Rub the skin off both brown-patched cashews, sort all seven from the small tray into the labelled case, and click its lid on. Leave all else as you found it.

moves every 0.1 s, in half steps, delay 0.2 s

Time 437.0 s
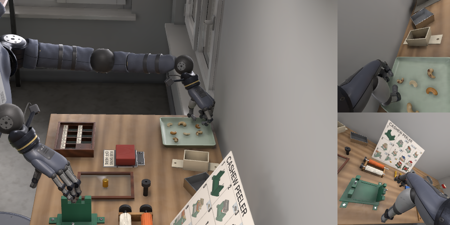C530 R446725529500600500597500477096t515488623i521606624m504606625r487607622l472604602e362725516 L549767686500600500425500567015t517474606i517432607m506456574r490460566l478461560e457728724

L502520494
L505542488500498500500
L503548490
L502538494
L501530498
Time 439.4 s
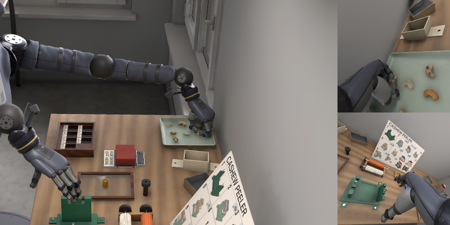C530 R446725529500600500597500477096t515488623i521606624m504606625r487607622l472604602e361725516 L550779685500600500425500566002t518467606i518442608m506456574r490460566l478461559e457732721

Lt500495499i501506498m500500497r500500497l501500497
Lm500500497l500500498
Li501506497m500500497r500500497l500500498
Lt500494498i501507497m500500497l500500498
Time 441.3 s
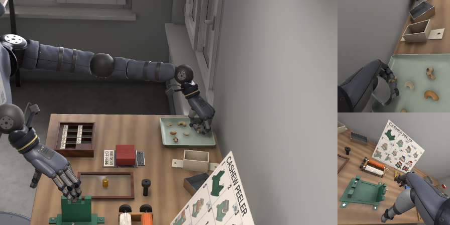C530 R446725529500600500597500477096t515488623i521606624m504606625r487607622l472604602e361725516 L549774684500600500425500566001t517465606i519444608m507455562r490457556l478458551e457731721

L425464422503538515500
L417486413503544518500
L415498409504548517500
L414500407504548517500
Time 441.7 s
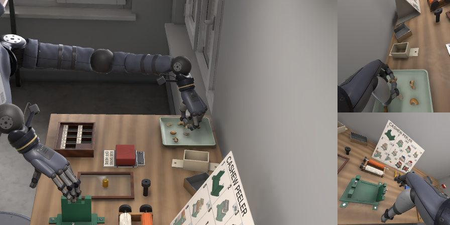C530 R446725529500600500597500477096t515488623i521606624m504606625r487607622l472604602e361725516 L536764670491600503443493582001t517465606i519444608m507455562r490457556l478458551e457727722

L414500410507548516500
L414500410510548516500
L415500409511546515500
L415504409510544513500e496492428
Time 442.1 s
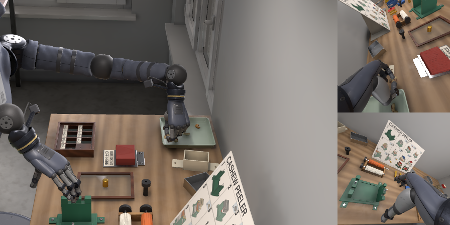C530 R446725529500600500597500477096t515488623i521606624m504606625r487607622l472604602e362725516 L518764651482598512477484596001t517465606i519444608m507455562r490457556l478458551e458728712

L417510413509540511500e495494429
L428518427508532509500
L450530451503518505500
L473540477
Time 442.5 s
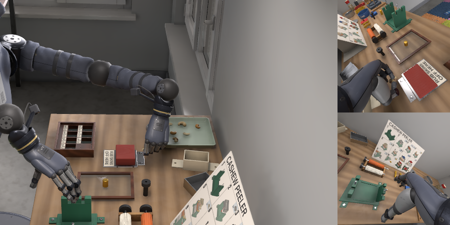C530 R446725529500600500597500477096t515488623i521606624m504606625r487607622l472604602e362725516 L500765632479594526509476597001t517465606i519444608m507455562r490457556l478458551e458726697

L488540495
L497528503
L500514503
hold
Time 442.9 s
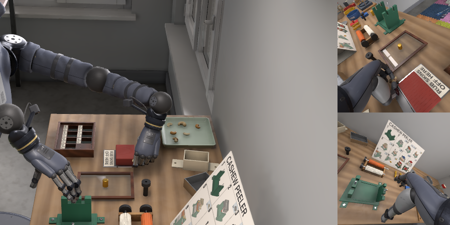C530 R446725529500600500597500477096t515488623i521606624m504606625r487607622l472604602e361725516 L494773628479594527514475596001t518465606i519444608m507455562r490457556l478458551e457732693

Lt501495499i501507496
hold
hold
L499504507
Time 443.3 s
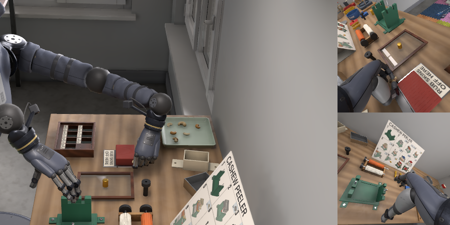C530 R446725529500600500597500477096t515488623i521606624m504606625r487607622l472604602e361725516 L494773628479594527514476596001t518465606i519444608m507455562r490457556l478458551e457732693

L500504513
L501504514
L500506513
L499516510
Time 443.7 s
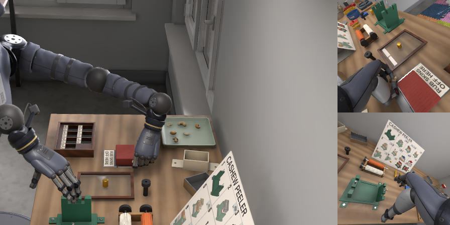C530 R446725529500600500597500477096t515488623i521606624m504606625r487607622l472604602e361725516 L494773628479594527514476596000t518464605i518444608m507455562r490457556l478458551e457732694

L499528507
L499528507
L499524507
L500514506
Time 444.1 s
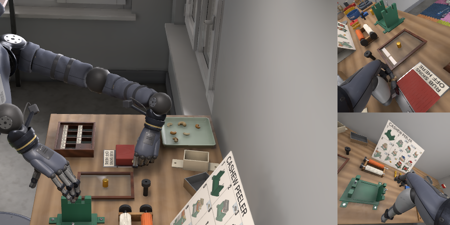C530 R446725529500600500597500477096t515488623i521606624m504606625r487607622l472604602e361725516 L494774629480594527514476596000t518464603i518443608m507455562r490457556l478458551e457733695

L500502506
L499500507
L499504507t500496499i501507496
L499516507
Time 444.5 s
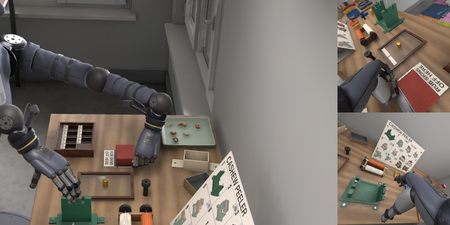C530 R446725529500600500597500477096t515488623i521606624m504606625r487607622l472604602e361725516 L494773629479594527514475596000t518464604i518443608m507455562r490457556l478458551e457732694

L500526506
L500526506
hold
L500512503
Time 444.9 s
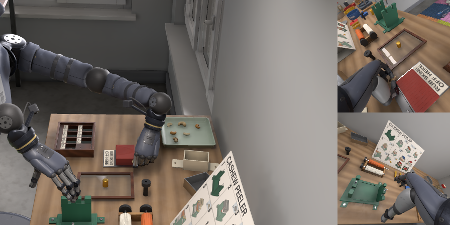C530 R446725529500600500597500477096t515488623i521606624m504606625r487607622l472604602e361725516 L494774629480594527514476596000t518463602i518442608m507455562r490457556l478458551e457733695

L500500503
L500500503
hold
L503514505
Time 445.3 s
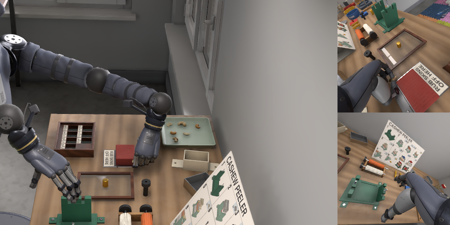C530 R446725529500600500597500477096t515488623i521606624m504606625r487607622l472604602e361725516 L494774629479594527514475596000t518464603i518443608m507455562r490457556l478458551e457733695

L505526507
L505526507
hold
L506512505
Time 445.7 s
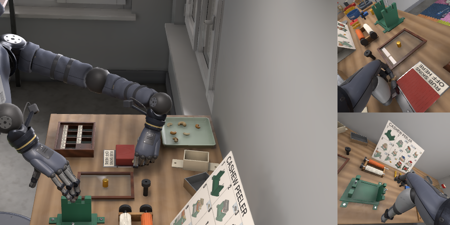C530 R445725529500600500597500477096t515488623i521606624m504606625r487607622l472604602e361725516 L495774629480594527514476596000t519463602i518442608m507455562r490457556l478458551e457733694

L506500505
L505498507
L503502505
L499510502
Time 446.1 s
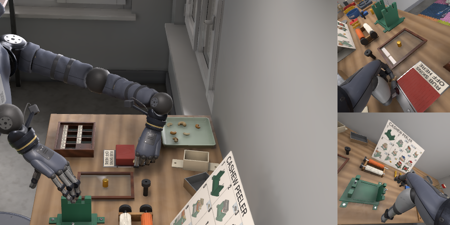C530 R446725529500600500597500477096t515488623i521606624m504606625r487607622l472604602e361725516 L495774630479594527514475596000t518464604i518443608m507455562r490457556l478458551e457733694

L499520502t501494498i501506497
L500518503
L502506501
L502488501
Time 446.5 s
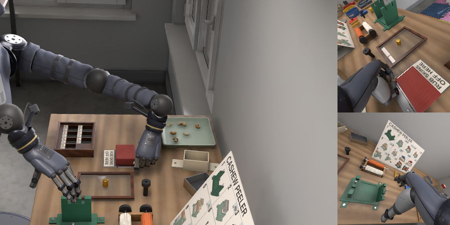C530 R446725529500600500597500477096t515488623i521606624m504606625r487607622l472604602e362725516 L495777630479594527514475596000t518464604i518443608m507455562r490457556l478458551e456734695

L502476501e505482504
L500480500
L499496502
L499512502
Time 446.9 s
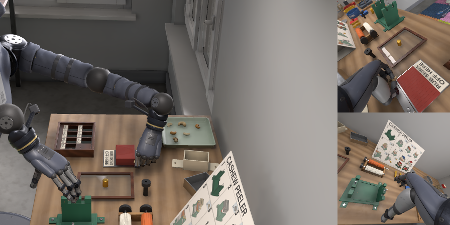C530 R446725529500600500597500477096t515488623i521606624m504606625r487607622l472604602e362725516 L496774630479594527514475596000t518464605i518443608m507455562r490457556l478458551e457732695

L502522501
L502518501
L500504500
L505484494t501494497i501506498
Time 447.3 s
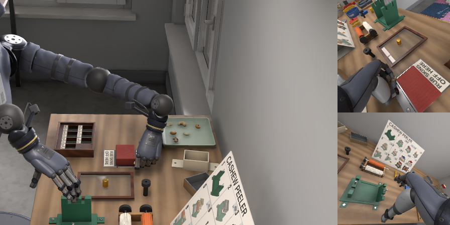C530 R446725529500600500597500477096t515488623i521606624m504606625r487607622l472604602e362725516 L496777630479594527514475596000t518464605i518443608m507455562r490457556l478458551e457733695

L510466488500498500500
L506458490498488499500
L500460500497478497500
L495474512495460493500
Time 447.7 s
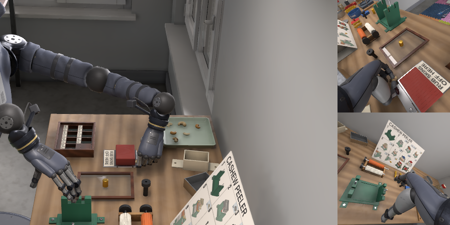C530 R446725529500600500597500477096t515488623i521606624m504606625r487607622l472604602e362725516 L497771628478594526511476596000t518464605i518443609m507455562r490457556l478458551e457730693

L491488516492444491500
L487498518492434491500
L484498518494430489500
L483500517495430488500e489516577
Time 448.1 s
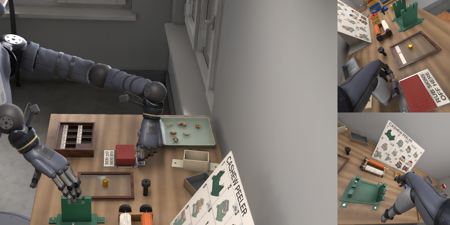C530 R446725529500600500597500477096t515488623i521606624m504606625r487607622l472604602e362725516 L496768631477596515479480596000t518464605i518443609m507455562r490457556l478458551e458733705

L483500517496432486500
L484500515498432487500
L484498515499430489500
L484500515502430489500
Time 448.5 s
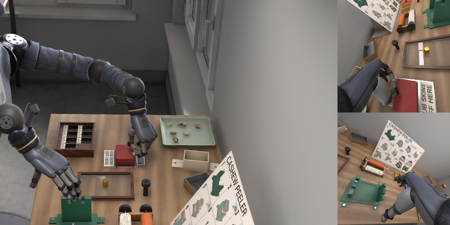C530 R446725529500600500597500477096t515488623i521606624m504606625r487607622l472604602e361725516 L493768634483598502433487573000t518464605i518443609m507455562r490457556l478458551e455738721

L486500517503432487500
L486500517506432487500
L485500514506436490500
L489500509507450492500
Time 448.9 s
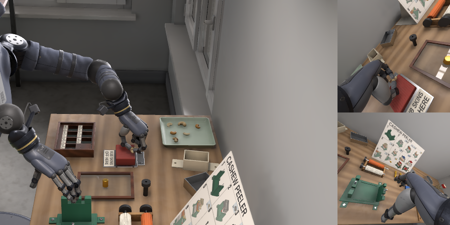C530 R446725529500600500597500477096t515488623i521606624m504606625r487607622l472604602e361725516 L490768637493600496405494531000t518464605i518443609m507455562r490457556l478458551e454739724

L492504506507466495500
L495506506504478498500
L496508505503486500500
L499506502501492498500
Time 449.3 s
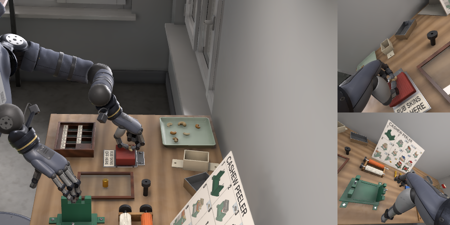C530 R446725529500600500597500477096t515488623i521606624m504606625r487607622l472604602e361725516 L488768639499600499400499498000t518464605i518443609m507455562r490457556l478458551e455740718

hold
hold
hold
L499508502e502496501
L499516502500498500500
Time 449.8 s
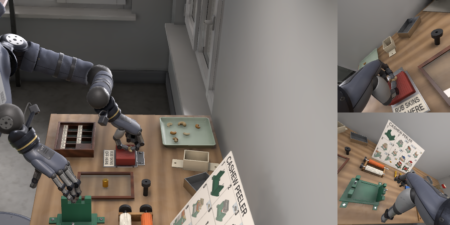C530 R446725529500600500597500477096t515488623i521606624m504606625r487607622l472604602e361725516 L488769640500600500400500493000t518464605i518443609m507455562r490457556l478458551e455741716

hold
L500504500
hold
hold
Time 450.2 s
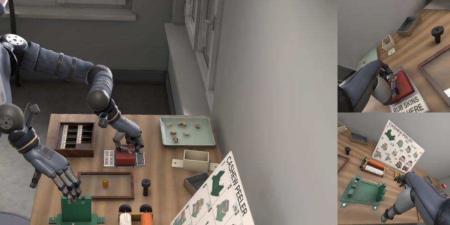C530 R446725529500600500597500477096t515488623i521606624m504606625r487607622l472604602e362725516 L488771640500600500400500492000t518464605i518443609m507455562r490457556l478458551e455741717

Lt501497499i501503499
Lt500500501i500501500
Lt500502500i500499500
Lt500503501i499497500
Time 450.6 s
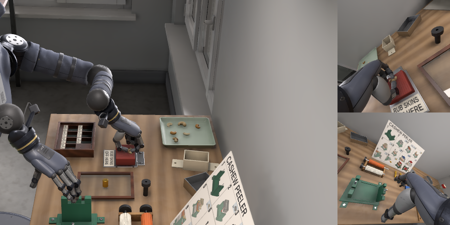C530 R446725529500600500597500477096t515488623i521606624m504606625r487607622l472604602e362725516 L488771640500600500400500492000t518464605i518443609m507455562r490457556l478458551e455741717

Lt500504500i499496499
Lt500507500i499490499m500501503r500501502l500501501
Lt499508501i499490499m500501507r500504504l501503503
Lt499504500i499495499m500502507r500501505l500501504
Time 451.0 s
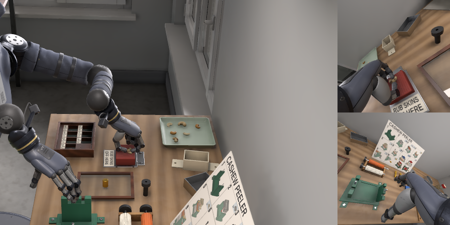C530 R446725529500600500597500477096t515488623i521606624m504606625r487607622l472604602e362725516 L488771640500600500400500492006t518468606i518439609m507455563r490457556l478458551e455741717

Lt499501500m500500506r500501503l500501503
Li500501500m500500505r500499504l501501505
L499488502r500500504l501501504
L496464502l501500504
